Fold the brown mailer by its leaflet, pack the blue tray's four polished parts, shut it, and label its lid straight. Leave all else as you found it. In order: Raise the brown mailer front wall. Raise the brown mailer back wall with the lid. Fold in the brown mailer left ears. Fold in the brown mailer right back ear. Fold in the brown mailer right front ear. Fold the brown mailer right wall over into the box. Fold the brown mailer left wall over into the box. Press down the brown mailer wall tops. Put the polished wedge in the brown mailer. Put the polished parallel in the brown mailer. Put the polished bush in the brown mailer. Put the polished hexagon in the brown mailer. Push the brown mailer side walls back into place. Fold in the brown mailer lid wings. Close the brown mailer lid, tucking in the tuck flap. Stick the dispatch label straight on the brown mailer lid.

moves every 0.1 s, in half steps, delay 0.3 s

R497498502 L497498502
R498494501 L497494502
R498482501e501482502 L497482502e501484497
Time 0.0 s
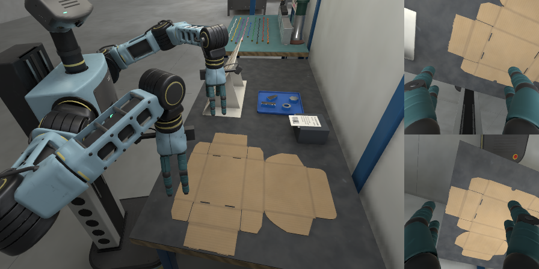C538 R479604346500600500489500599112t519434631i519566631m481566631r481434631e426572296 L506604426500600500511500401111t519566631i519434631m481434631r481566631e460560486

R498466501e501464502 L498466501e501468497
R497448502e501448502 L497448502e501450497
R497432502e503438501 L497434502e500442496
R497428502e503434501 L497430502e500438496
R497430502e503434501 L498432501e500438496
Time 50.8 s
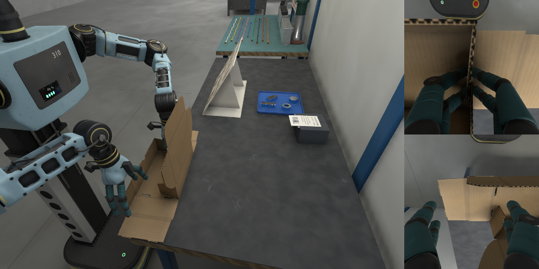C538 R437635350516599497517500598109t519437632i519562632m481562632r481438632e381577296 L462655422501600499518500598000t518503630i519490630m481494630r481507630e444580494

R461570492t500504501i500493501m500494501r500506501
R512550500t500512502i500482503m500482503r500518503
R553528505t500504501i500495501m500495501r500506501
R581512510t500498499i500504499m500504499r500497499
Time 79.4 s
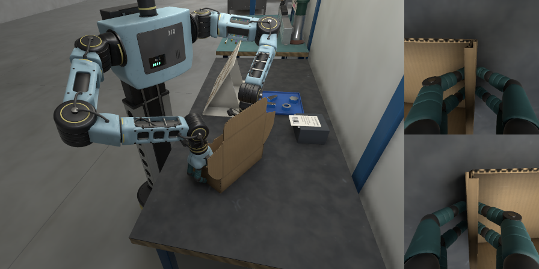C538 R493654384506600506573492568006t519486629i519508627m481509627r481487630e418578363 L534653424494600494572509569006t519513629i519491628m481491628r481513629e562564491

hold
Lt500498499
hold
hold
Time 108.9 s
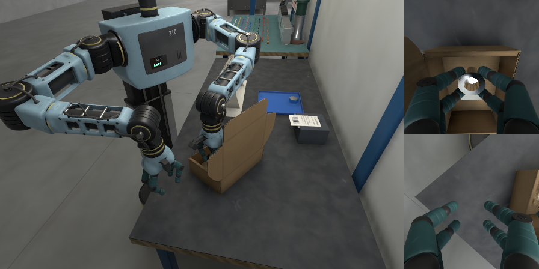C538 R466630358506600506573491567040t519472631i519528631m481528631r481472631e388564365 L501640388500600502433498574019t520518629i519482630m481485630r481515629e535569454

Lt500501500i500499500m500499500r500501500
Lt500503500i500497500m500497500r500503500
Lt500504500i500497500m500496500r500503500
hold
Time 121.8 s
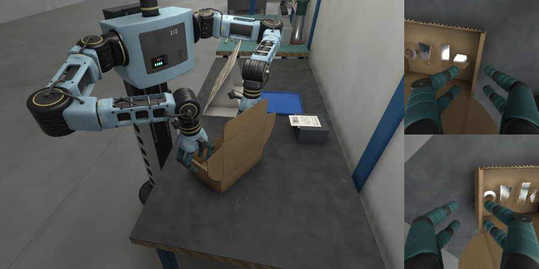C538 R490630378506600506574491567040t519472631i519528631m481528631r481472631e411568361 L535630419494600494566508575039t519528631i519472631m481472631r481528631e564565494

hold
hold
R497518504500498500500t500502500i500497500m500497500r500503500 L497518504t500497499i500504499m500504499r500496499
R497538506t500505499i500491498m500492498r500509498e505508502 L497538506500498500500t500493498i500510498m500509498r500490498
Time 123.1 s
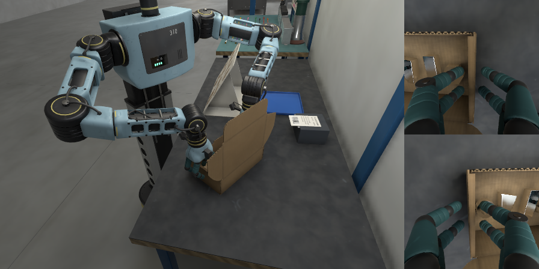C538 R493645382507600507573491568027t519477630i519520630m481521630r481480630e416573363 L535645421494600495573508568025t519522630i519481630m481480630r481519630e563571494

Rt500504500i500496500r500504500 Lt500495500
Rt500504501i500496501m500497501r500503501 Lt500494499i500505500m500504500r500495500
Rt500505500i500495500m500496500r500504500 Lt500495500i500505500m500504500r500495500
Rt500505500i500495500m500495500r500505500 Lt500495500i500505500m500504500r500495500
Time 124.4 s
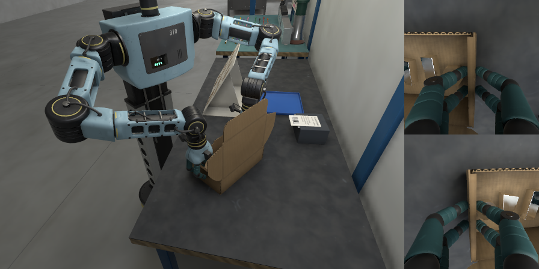C538 R492646382507600506573491568007t519488632i519512632m481512632r481488631e416574363 L535646421494600495573508568008t519513631i519489631m481489631r481513632e563571494

Rm500488495 Lt500492497
Lm500511495
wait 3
B500498501
B500492505
B499483512
B499473518
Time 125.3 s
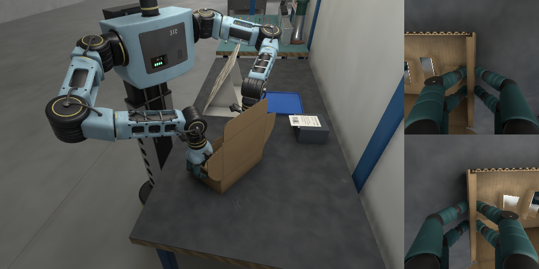C538 R492646382507600506573491568005t519489631i519510631m481511631r481490631e416574363 L535647422494600495573508568004t519510631i519490631m481490631r481511631e563571494

B499464524
B499456529
B499450534
B499444537
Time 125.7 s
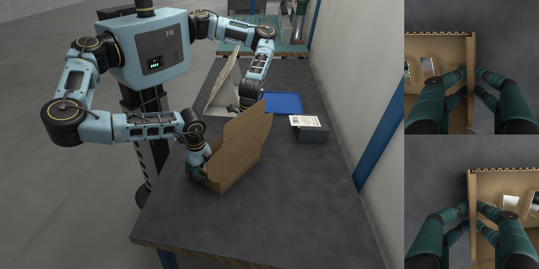C538 R491646379506600506570491571005t519489631i519510631m481511631r481490631e415574358 L531647420494600494570509571004t519510631i519490631m481490631r481511631e558571494

B499439540
B499436543
B499434545
B499433545
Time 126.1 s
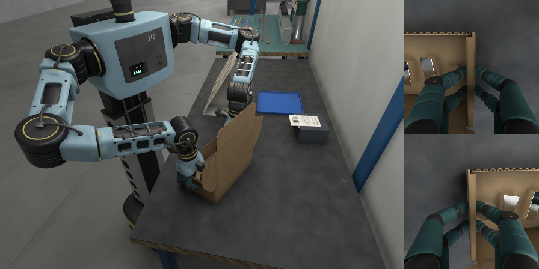C538 R485646369506600507563491577005t519489631i519510631m481511631r481490631e412574341 L521647414494600494562508578004t519510631i519490631m481490631r481511631e541571490

B499433544
B499436543
B499439541
B499444538
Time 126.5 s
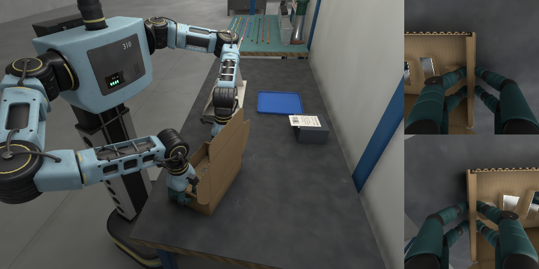C538 R479646356505600508552491585005t519489631i519510631m481511631r481490631e410574319 L509647405495600493551508585004t519510631i519490631m481490631r481511631e519572484

B499449534
B499456529
B499464524
B499473519
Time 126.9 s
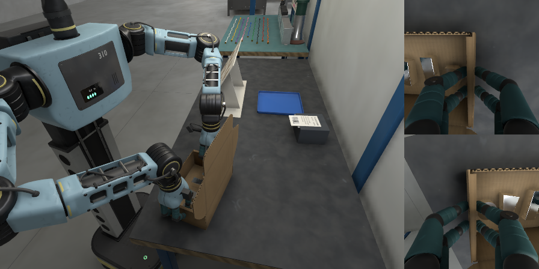C538 R475646343504600509541490590005t519489631i519510631m481511631r481490631e411574299 L499647396496600493541508591004t519510631i519490631m481490631r481511631e499572475

B500481513
B500491506
hold
hold
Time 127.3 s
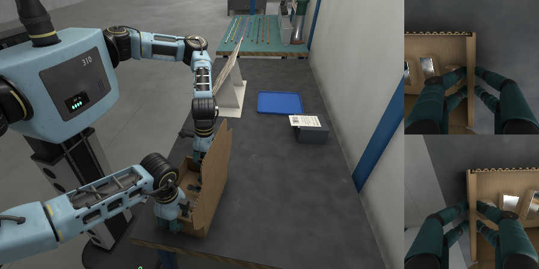C538 R474646336503600509535490593005t519489631i519510631m481511631r481490631e413574286 L494647390497600493535508593004t519510631i519490631m481490631r481511631e488572469

hold
Lm500512494r500488495
hold
hold
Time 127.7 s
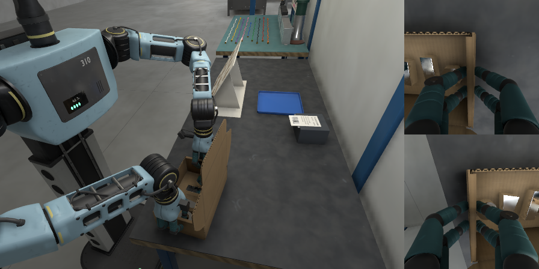C538 R474646336503600509535491593005t519489631i519510631m481511631r481490631e414574284 L494647390497600492534508594004t519510631i519489631m481490631r481511631e487571468

Rt500505498i500491497m500492497r500508497 Lt500495498i500509497m500508497r500492497
Rt500501499i500498499m500498499r500502499 Lt500499499i500502499m500502499r500498499
Rt500498500i500502500m500502500r500498500 Lt500502500i500498500m500498500r500502500
Rt500497500i500504500m500504500r500497500 Lt500504500i500496500m500496500r500504500
Rt500494500i500507500m500507500r500493500 Lt500506500i500493500m500494500r500506500
Rt500481500i500520500m500519500r500480500 Lt500518500i500480500m500481500r500519500
Rt500484500i500517500m500516500r500483500 Li500483500m500483500r500516500
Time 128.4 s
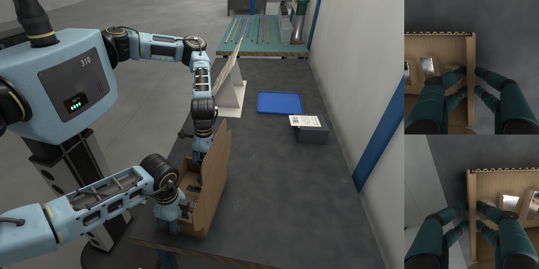C538 R474646336503600509535491593007t519488631i519511631m481512631r481488631e414574284 L494646390497600492534508594007t519512631i519488631m481489631r481512631e487571468

Li500488500
Lm500495500
hold
hold
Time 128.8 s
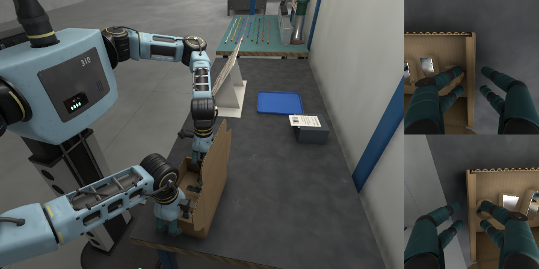C538 R474646336503600509535491593037t519473631i519526632m481526631r481474631e414574284 L494647390497600492534508594036t519526631i519474632m481475631r481526631e487571468

hold
R498494501t500497500i500502500m500503500r500498500 L498494501t500502500i500497500m500497500r500503500
R497476499502500499500 L497474502497500502500
R497456499505498497500t500498500r500498500 L495454503494498501500t500502500
R497440499507498496500 L494440501490498503500
R496438497508498498500t500497500i500504500m500504500r500496500 L494438501490498503500
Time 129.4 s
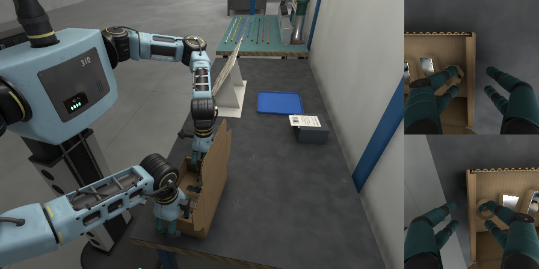C538 R474646336503600509535491593046t519469631i519531631m481531631r481469631e414574284 L494646390497600492534508594045t519531631i519469632m481469631r481531631e487571468

R493452488506498499500m500503500 L495446503
R489466476506498499500 L497456502
R483470457506500499500 L498462501
R480466447506500499500m500501500 L497474499
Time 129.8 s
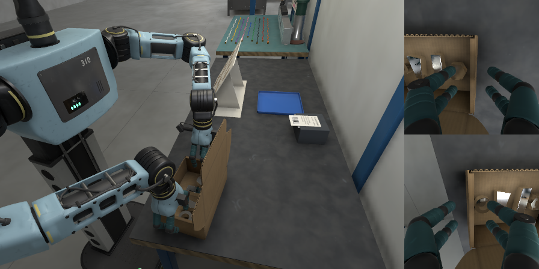C538 R473639336505599512534487593050t519467631i519533631m481533631r481467631e412571282 L493639390496599488533512593049t519533631i519467632m481467631r481533631e486569471

R483462457 L497496499
R487464468502508499500t500505500i500495500m500495500r500505500 L497518502
R490472469501534502500 L497532502
R486478459504564503500t500505500i500495500r500505500 L494526506
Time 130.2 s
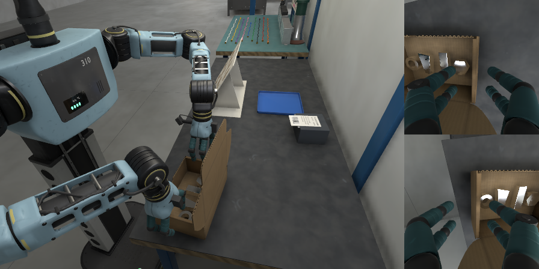C538 R472633330505599515533484593055t519464631i519536631m481535631r481464631e406569279 L493632390495599487533514593049t519533631i519467632m481467631r481533631e486567473

R482480448507590505500t500502500 L493504504
R477478442513602507500t500508499i500487498m500488498r500512498e437482482 L488474502503488505500t500499500i500502499m500501500r500498500
R475472443523604508500t500502500i500497500m500497500r500503500 L473444497514454522500t500492499i500513497m500513498r500487498e509480479
R479468450531594510500i500500499m500500501r500500501 L463430495524422539500t500499500i500502500m500502500r500498500e511478471
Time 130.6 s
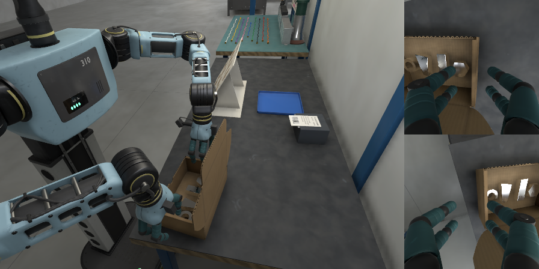C538 R470628325508598516546483587047t519469631i519532631m481532631r481468631e400567277 L493636390495599487533514593049t519533631i519467632m481467631r481533631e486568472

R487468461535570510500i500504501m500504501r500496501 L463434495525406548500t500489498i500516496m500516496r500484496e510480476
R494470473534548508500t500498500i500503500 L470446496519406547500t500501501i500497501m500497501r500503501
R499470482533534506500 L474458499513412543500m500497501
R503468489533524506500 L479468500506414540500
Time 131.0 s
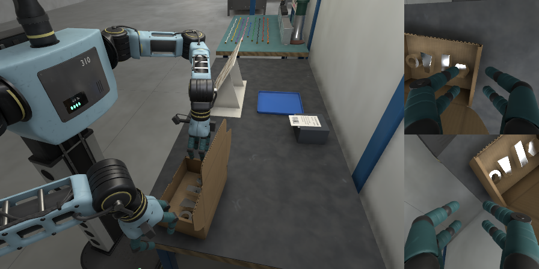C538 R467625316513597520585478549037t519473631i519526631m481526631r481474631e389564274 L489630390489599491515511598038t519528630i519474630m481473630r481526630e487566471

R509468492538516506500 L488484502495418537500
R515466494542508506500 L496498505487420535500
R519464496546504504500 L501508506481420531500
R526458497554500502500 L507518508471418530500
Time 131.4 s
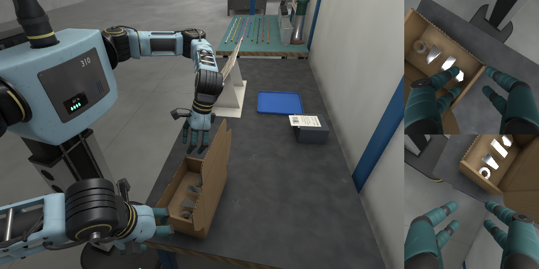C538 R466620312515593534594476523042t519471631i519529631m481529631r481471631e384563273 L485622389470595488464500593040t519529631i519472631m481472631r481528631e487565471

R542448497576498496500 L514534508457408529500e436528607
R556440498596496492500 L520546512447408525500e427524607
R570440498612502483500 L518536511459430516500
R575448495616512478500e568582531 L512522509
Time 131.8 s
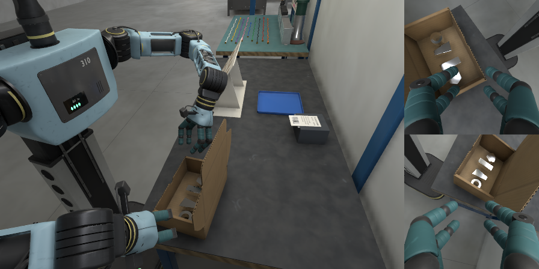C538 R469614312514582555596474513042t519471631i519529631m481529631r481471631e385564274 L484623389463587466428497570042t519529631i519471631m481471631r481529631e483569481

R570464493609526478500e543598536
R555478492593534482500e521600537
R533490493562528488500e504574528
R514496497534518495500
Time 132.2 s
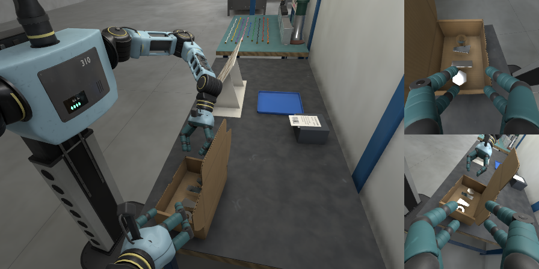C538 R479604312517541589594466497042t519471631i519529631m481529631r481471631e394571276 L487628390475572435407500536042t519529631i519471631m481471631r481529631e474571495

hold
hold
hold
hold
